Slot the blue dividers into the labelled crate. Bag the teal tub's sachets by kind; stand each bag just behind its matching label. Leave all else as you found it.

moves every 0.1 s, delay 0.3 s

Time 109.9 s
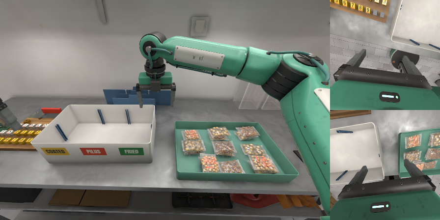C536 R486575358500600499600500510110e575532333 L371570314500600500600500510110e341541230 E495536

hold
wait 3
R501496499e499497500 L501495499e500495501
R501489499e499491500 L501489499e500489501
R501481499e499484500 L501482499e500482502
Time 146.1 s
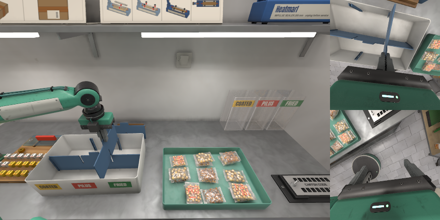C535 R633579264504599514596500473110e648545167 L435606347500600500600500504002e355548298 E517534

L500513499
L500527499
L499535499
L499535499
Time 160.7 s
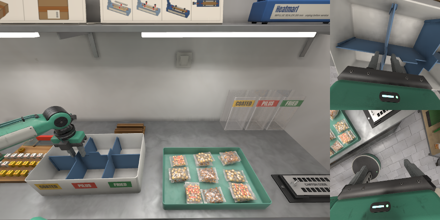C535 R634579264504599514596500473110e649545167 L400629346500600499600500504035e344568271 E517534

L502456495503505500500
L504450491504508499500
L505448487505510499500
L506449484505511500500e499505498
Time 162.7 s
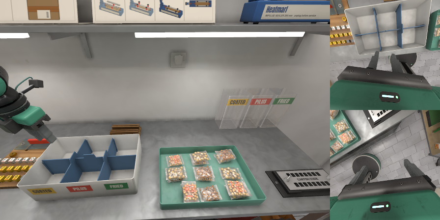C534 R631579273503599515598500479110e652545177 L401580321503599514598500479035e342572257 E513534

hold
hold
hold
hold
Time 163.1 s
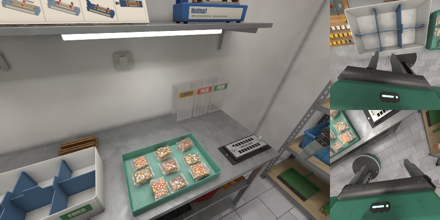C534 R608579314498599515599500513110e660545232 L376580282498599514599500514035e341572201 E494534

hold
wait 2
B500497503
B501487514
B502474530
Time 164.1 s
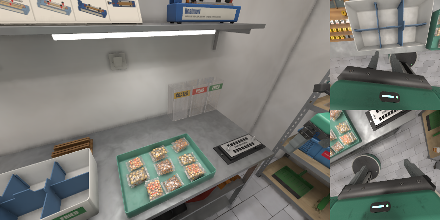C534 R605579319498599515599500517110e660545235 L374581277498599514598499517035e342572198 E491534

B507439571
L499500500 B507443567
B506449560
B504458549
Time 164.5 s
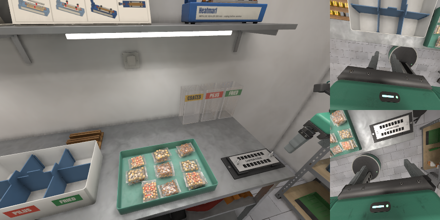C534 R604579319497599515599500517110e657545233 L374580277497599514598500517035e338572199 E491534

B502471534
B501485518
hold
hold
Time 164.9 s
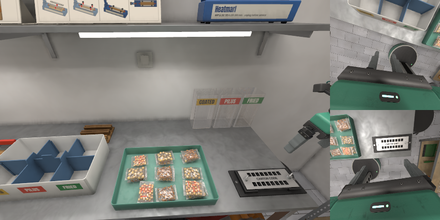C535 R604580318497599514599500517110e658545235 L373580277497599514598500517035e339572196 E491534

hold
hold
R501500501500500500460
R494501512502501500460
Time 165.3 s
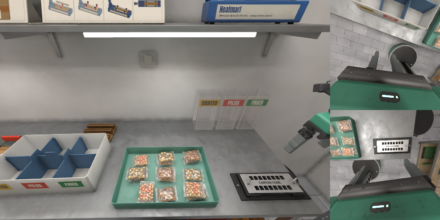C534 R604579318498599515599500517110e661545238 L374580277498599514598500518035e343573195 E491534

R486501524503501500460
R479501536505501501467
R477502543506502501500
R476503544506502501500
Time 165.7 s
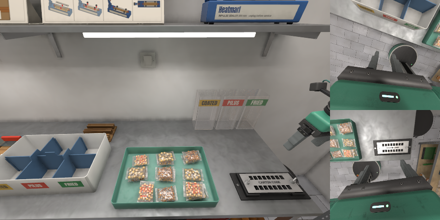C534 R602579322498599516599500516078e660546241 L374580277497599514598500517035e342572195 E491534

R475502544506502500500
R475501544506502500500e480536561
R474501544506502500500
R475501544507503500500
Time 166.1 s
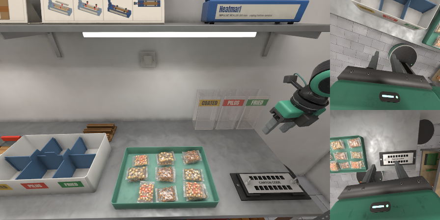C535 R592581340497597524599500514056e659561266 L374580277497599514598500517035e342572195 E491534

R475502544507502501500e477510541
R476501544507502501500e479504535
R476500544507502500500e475506536
R475501544506502500500
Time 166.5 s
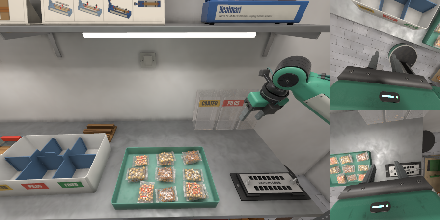C535 R581582359497595532599499510056e648575290 L374580277498599514598500517035e343572194 E491534

R475502544506502500500
R476502544507502501500
R477501544507502501500
R477501544507502500500
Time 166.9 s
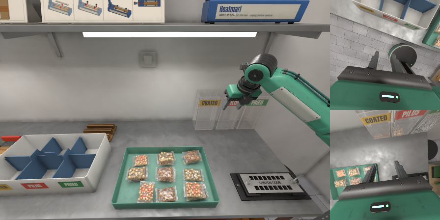C535 R570582378498592539600499507056e638577306 L374580277497599514598500517035e343572195 E491534

R477501544507502500500
R480501538506502501500
R484501530505501501500
R491500519
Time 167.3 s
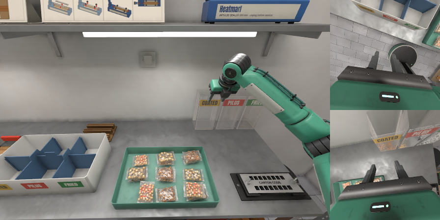C535 R559583397499588547600500504056e625579318 L374580277497599514598500517035e343572194 E491534

R497499509
R501499502501500500500
hold
R501499499
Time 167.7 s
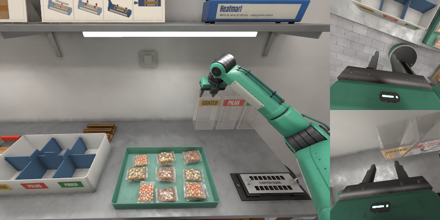C535 R553584408498586552600500502056e615580325 L374580277498599514598500517035e343572194 E491534

hold
R501499499
hold
hold
R502499498
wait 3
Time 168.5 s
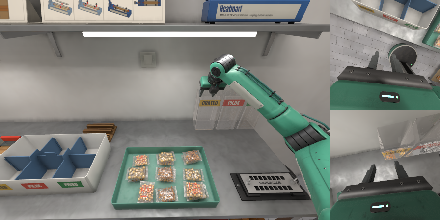C535 R552583409499585552600500502056e615580325 L374580277498599514598500517035e343572194 E491534

R498503519500501500500e489496508
R497509539e478494515
R495515546500501500500
R496519542501501500500
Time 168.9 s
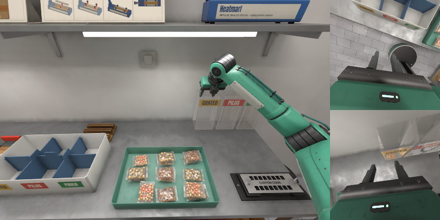C535 R553584409499585552600500502056e615580325 L374580277498599514598500517035e343572194 E491534

R498522533501501500500
R500523525
R501524518501501500500
R501525515
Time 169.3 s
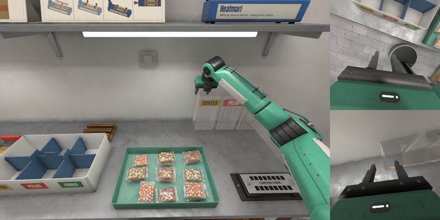C535 R550591428499586552600500501056e605579331 L374580277498599514598500517035e343572194 E491534

R501525512
R501522508
R501513504
hold
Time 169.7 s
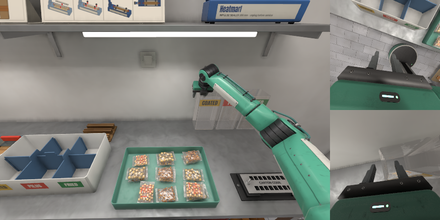C535 R550601436500585552600500499056e599582333 L374580277498599514598500517035e343573194 E491534

R501499499
R501499499500501500460
R501499499500501500460
R501499499500500500460
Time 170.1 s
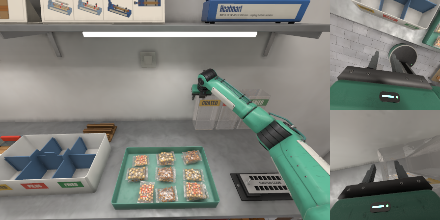C535 R550606438500585552600500499056e598584333 L374580276498599514598500517035e343573194 E491534

R501499499500500500478
hold
hold
hold
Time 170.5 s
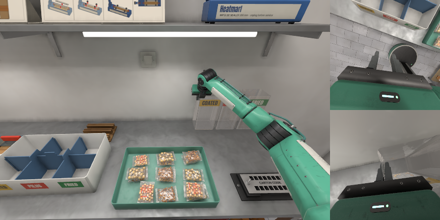C535 R550606438501585552600500499001e598584333 L374580277498599514598500517035e343573194 E491534

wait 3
R498492498501500508500
R496484497501500516500
R496481497500500519500
R495481497500500519500
R494481497501500519500e507502497
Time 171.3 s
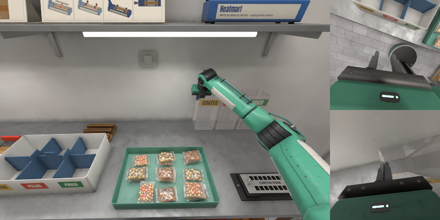C535 R550605438497585552600504499001e598585332 L374580276498599514598500517035e343573194 E491534

R493480496501500517500
R492477491501499513500
R489474486500499508500
R485471481500498504500
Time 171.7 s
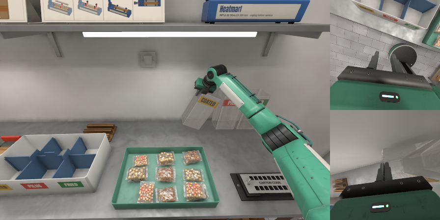C535 R547597437474581553595531498001e602586331 L374580277498599514598500517035e343573194 E491534

R483470479
R484473479500498500500
R486477482
R492486488500499500500
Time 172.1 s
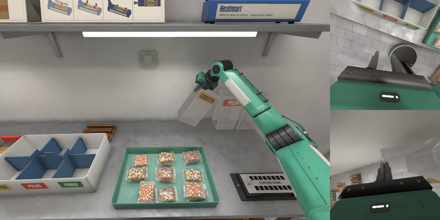C535 R542587432463577552590544500001e604586330 L374580277498599514598500517035e343573194 E491534

R498495495
hold
L501499499
hold
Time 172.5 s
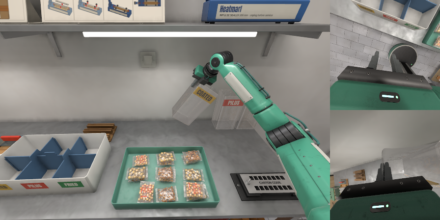C535 R536577425462577552590544502001e604583331 L374580277498599514598500517035e343572194 E491534

hold
R487499492
R472500485
R459501479
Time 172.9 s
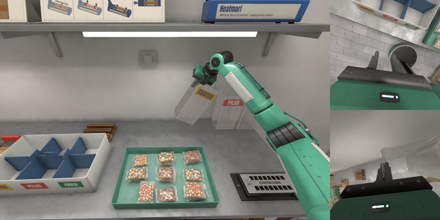C535 R536578425462577552590544502001e604583330 L374580277498599514598500517035e343573194 E491534

R454501476e484503506
R451500475
R453500475
R452501475
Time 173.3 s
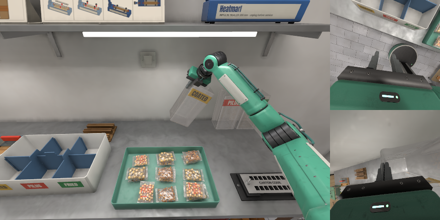C535 R526578419462577552590544502001e600585332 L374580277498599514598500517035e343573194 E491534

R452501475500499501500
R452502475
R453506476e472502507
R459513481
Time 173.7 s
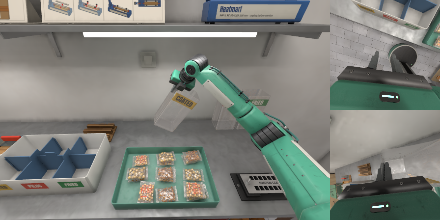C535 R505579409462577552590543502001e591586335 L374580277498599514598500517035e343573194 E491534

R467520487
R475526492
R482529496
R487528498
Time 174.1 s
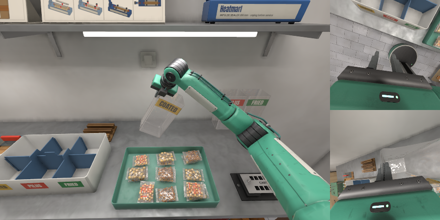C535 R485582399461577551590544502001e580587337 L374580277498599514598500517035e343572194 E491534

R488525499500500499500
R484515499500500495500
R479507499500500489500
R473504499501500486500
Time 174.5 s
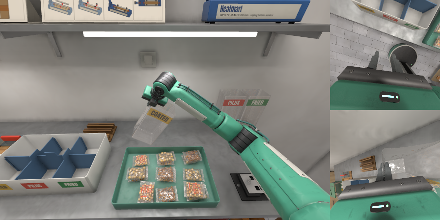C535 R476594397461577551590544502001e574594336 L374580277498599514598500517035e343572194 E491534

R470505499501500485500
R468508498500500485500e453479504
R468509498500500485500e451479501
R471510499500500486500e453481498
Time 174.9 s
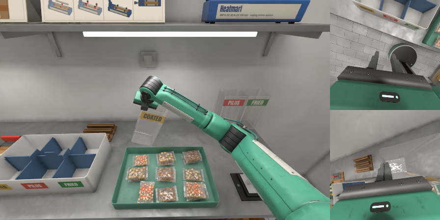C535 R467599397472581552595531502001e563591338 L374580277498599514598500517035e343572194 E491534

R477509499501500488500
R485506499501500491500
R492503498500500495500
R497501498500500498500
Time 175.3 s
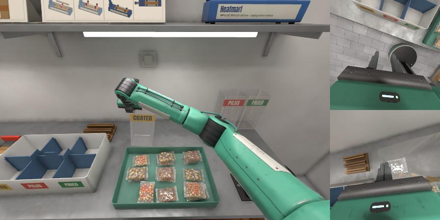C535 R453604397490585552600510502001e543583338 L374580277498599514598500517035e343572194 E491534

R500500499500500499525
R501499499
hold
hold
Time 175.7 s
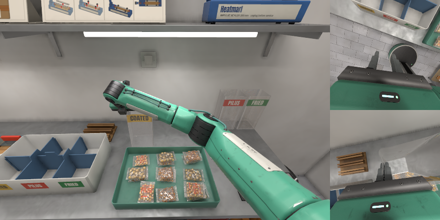C535 R449606396499585552600500502001e535580337 L374580277498599514598500517035e343572194 E491534

hold
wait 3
R502487494496500500500
R502474489493500500500
R503468485491500501500
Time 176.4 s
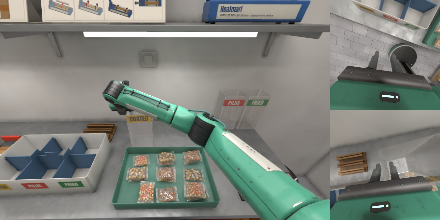C535 R448606396499585552600500502026e535580337 L374580277498599514598500517035e343572194 E491534

R506471484490500500500
R511470482489500500500
R516470479488500500540e504484503
R524472475487500500540e516477507
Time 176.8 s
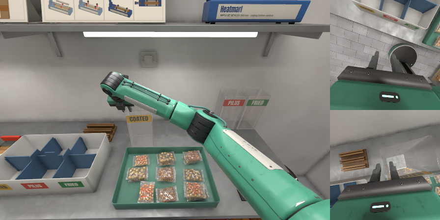C535 R449598393499590544600500502026e534576337 L374580277498599514598500517035e343572194 E491534

R529475472486500500540e526474508
R528480476488501500540e525477506 Le500498500
R522486481491501500540e520483504
R513494489494500499522e510491502
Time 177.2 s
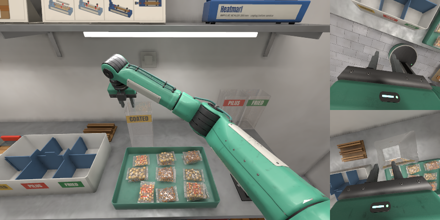C535 R455586384499596528600500503049e537568339 L374580277498599514598500517035e344572194 E491534

hold
R502500499
hold
R502499499
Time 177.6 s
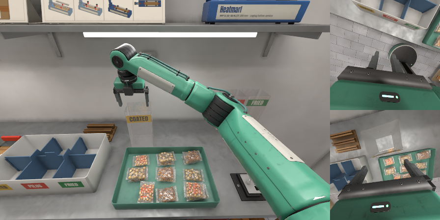C535 R464580377499599516600500502110e546562341 L374580277498599514598500517035e343572194 E491534

hold
hold
hold
R515499503502500500460e517493502 Le500498501
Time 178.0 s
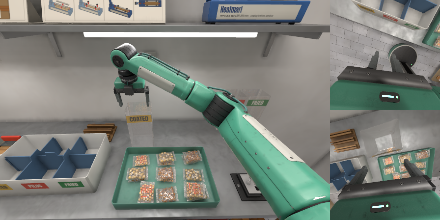C535 R464580377500599515600500502110e546561341 L374580277498599514598500517035e343572194 E491534

R531500506503500500460e536485503
R545500510504500501460e550479502
R550500511504500501471e553482499
R552499512504500500500e549492497
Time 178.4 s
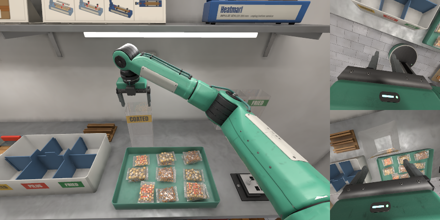C535 R468581378500599517600499502095e549561341 L374581277498599514598500517035e344572194 E491534

R551501512504500500500e546502495
R550502512505500500500e545505493
R551500512505500500500e544505491
R552500512504500500500e540504490
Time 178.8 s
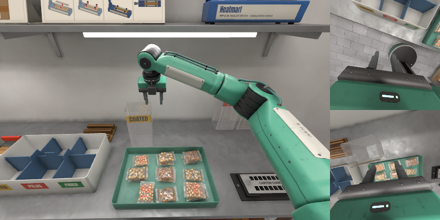C535 R488581383499597523600500503055e570554342 L374580277498599514598500517035e343572194 E491534

R553500512504500500500e542505487
R552500512505500500500e539505486
R551500512505500500500e538504484
R551501512504501500500
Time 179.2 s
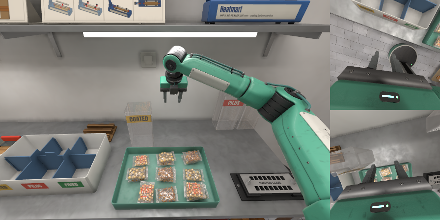C535 R509581389499596529600500503055e590555338 L374580277498599514598500517035e343572194 E491534

R551500512505500500500
R552500512505500500500
R552501511505500500500
R551501512505500500500
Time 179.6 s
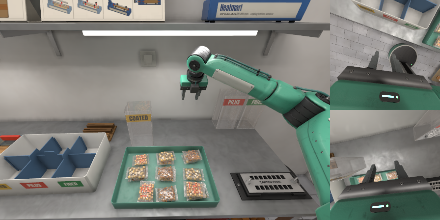C535 R531581395499593536600501502055e607556332 L374579277498599514598500517035e343572194 E491534

R551500512505500500500
R551500512504501499500
R551501512504501499500
R551501512505500500500
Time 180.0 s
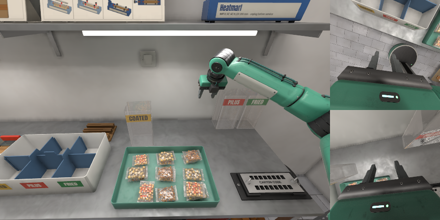C535 R552581401498590543600501503055e621560323 L374579277498599514598500517035e343572194 E491534

R550500511505500500500
R544500510504500500500
R535499508504500500500e513499485
R522500505
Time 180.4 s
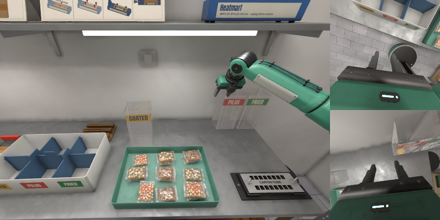C535 R574582407499587549600500502055e632562314 L374579277498599514598500517035e343572194 E491534

R511500501
R503500500
hold
R500498499
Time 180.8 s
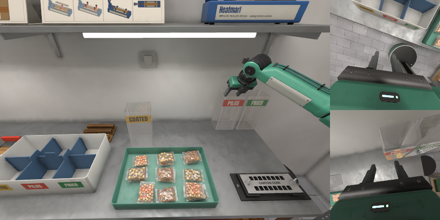C535 R587584411499585552600500502055e637563308 L374581277498599514598500517035e343572194 E491534

hold
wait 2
R499499499
hold
hold
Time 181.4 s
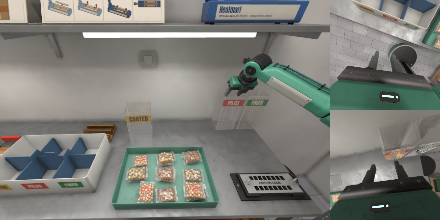C535 R587584411499585552600500502055e637563308 L374580277498599514598500517035e343572194 E491534

hold
R500504519
R499509538
R498517546
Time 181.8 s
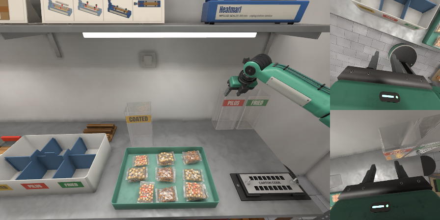C535 R587584411499585552600500502055e637563308 L374580277498599514598500517035e343572194 E491534

R498521542
R500522532
R501522523
R501523517
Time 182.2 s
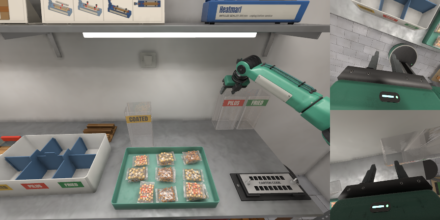C535 R586589426499585552600500502055e630565316 L374581277498599514598500517035e343572194 E491534

R500525514e488508509
R500525512e490506507
R500521509
R501512504
